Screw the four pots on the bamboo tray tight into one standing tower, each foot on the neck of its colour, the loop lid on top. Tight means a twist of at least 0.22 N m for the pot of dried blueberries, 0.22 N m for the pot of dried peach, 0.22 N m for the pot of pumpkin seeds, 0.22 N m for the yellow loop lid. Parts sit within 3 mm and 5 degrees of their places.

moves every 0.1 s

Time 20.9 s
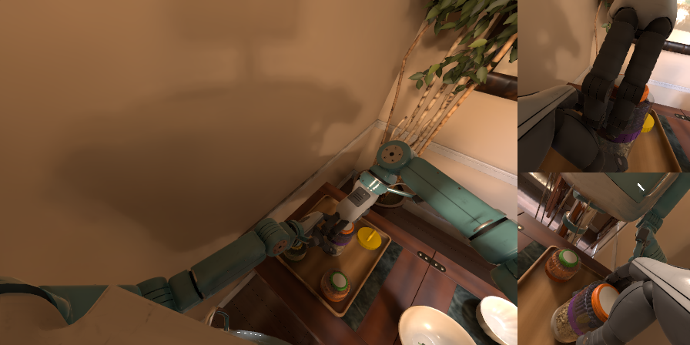C546 R558628324499600500418499443077t515501624i521593626m504593625e596574274 L557644324575562475469500405061t515491624i521415625m504415625e451613273

R500500499500465499500t500504500i500498500m500497500e476483522
R501500499500481499500t500510500i500492500m500491500
R501500500500495499500t500513500i500489500m500488500
R500500500500504499500t500502500i500494500m500493500
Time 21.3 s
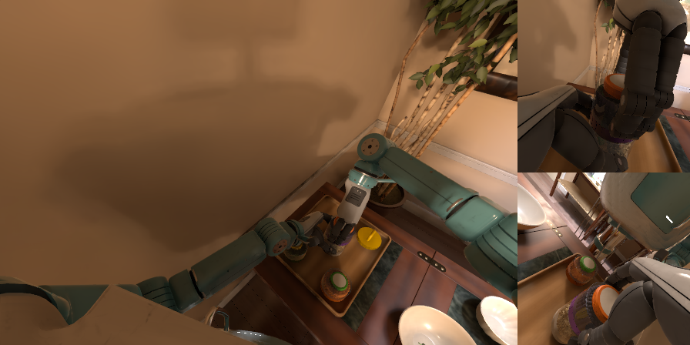C546 R558628324500600500440500420064t515508624i521586626m504586625e589569280 L557644324575562475468500405061t515491624i521415625m504415625e451613274

R500500500500510500500t500509500i500497500m500499500
R500500500500521500500t501521498i500489499m500496499
R500500500500532500500t503534495i499482499m500491499
R500501500500542500500i499481498m500490498e534511472
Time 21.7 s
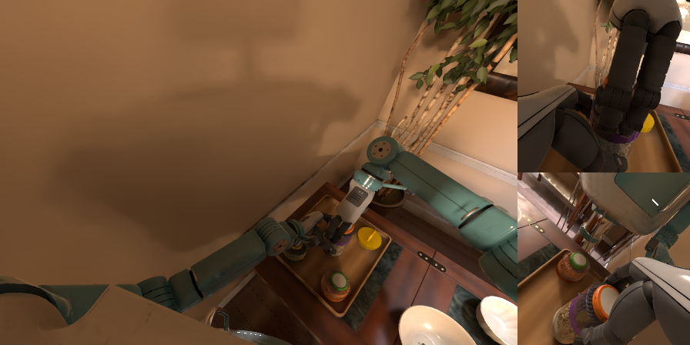C546 R558628324500600500420500440061t515510624i521586625m504586625e596572275 L557644324575562475468500405061t515491624i521415625m504415625e451613274

R499501500500549500500t503533494i499478498m500487498
R499501500500553500500i499478497
R500501501500553500500
R500501501500553500500
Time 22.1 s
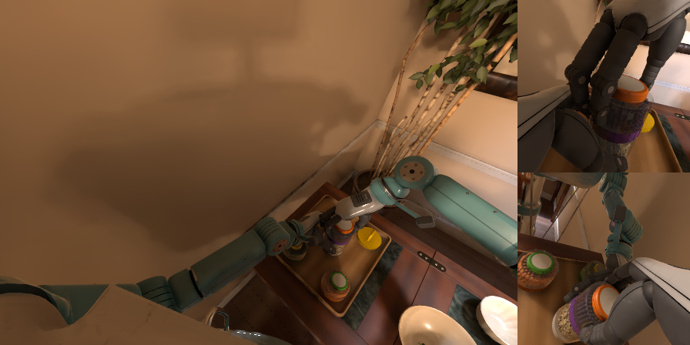C546 R558628324501600500400501508060t515510625i521585625m504585625e610576261 L556644324575562475468500405061t515491624i521415625m504415625e451613274

R500501502500553500500
R500501501501553501500
R500501501501552501500t501531494i499481498m500489498e503517475
R500501501500552500500 Lt502472496
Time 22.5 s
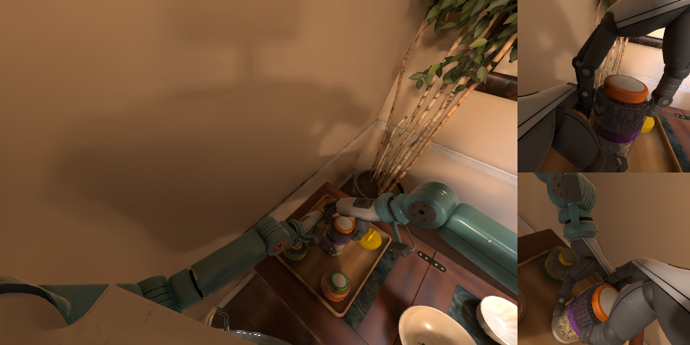C546 R558628324500600500432500573060t516510625i521585625m504585625e616580248 L557644324575562475468500405061t515491624i521415625m504415625e451613274

R500501502500553500500t501530494
R501501503501552500500i499482498
R501501503501550500500t502530495m501490499
R501501502500545500500t502529495i499483498
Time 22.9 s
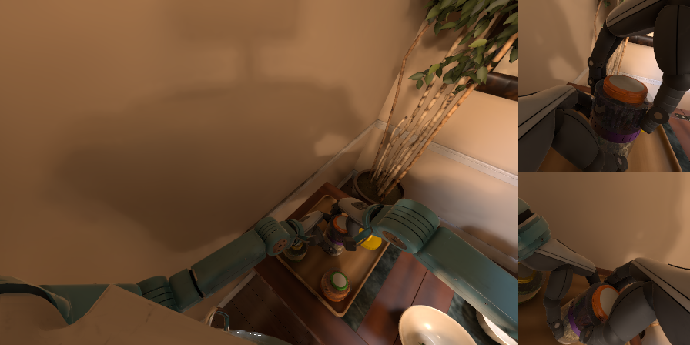C546 R557628324500600500498500600061t515509624i521584625m504584625e608591246 L557644324575562475468500405061t515491624i521415625m504415625e451613274

R501501502500538499500
R501501502500531499500t502528496i499484499m500491499
R502501501500526499500i499485499
R502501501500520499500t505527496
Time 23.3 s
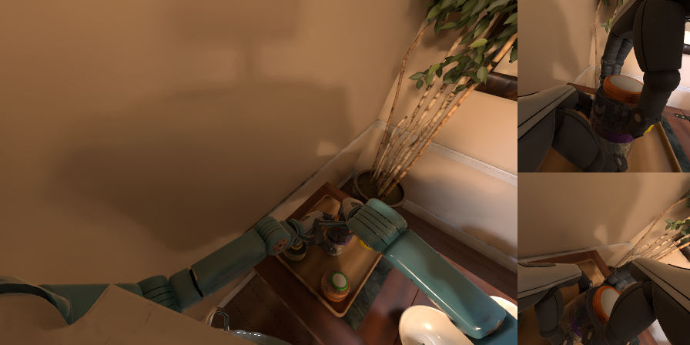C546 R558628324499600501543500590061t511509624i522584626m505585625e597597250 L557644324575562475468500405061t515490624i521415625m504415625e451613274

R502501501500515499500t507527496 Lt503471495i499520497
R502501501499509499500
Rt510528496
hold
